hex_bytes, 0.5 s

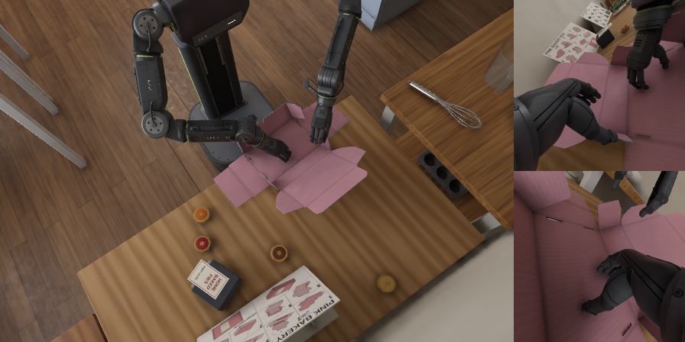R -42 1328 600, 1 100 0, 98 -1 -18, 62, tips 12 2 105, 17 73 105, 3 79 105, -10 79 102, -23 80 90. L 102 1226 629, -1 99 -12, 29 12 95, 66, tips 13 0 104, 18 -79 105, 4 -78 105, -11 -79 102, -23 -79 90. Base. Camera 2122, -8 93 37, 100 9 0

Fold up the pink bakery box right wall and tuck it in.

80080080080080080036C8008008008008008007FF80A80C8008008008008008007E695D7BA75B87FC162DD800800800800800800800800800800800800800800800800800800
